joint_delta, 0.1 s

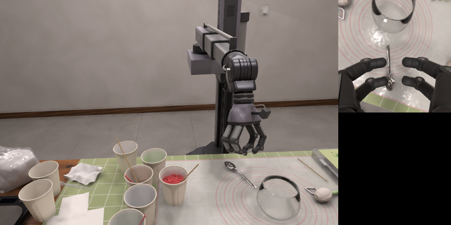R joints -90 211 211 0 -68 61, 50 993 91, 0 37 -93, 88 45 18, 24, tips 18 -20 131, 18 20 130, -18 20 130, -18 -20 130. Torso joints 740. Camera 248 1573 501, 3 -91 -41, -100 -1 -5

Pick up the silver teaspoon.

R500500500500501500499t500500500i500500500m500500500r500500500 T472
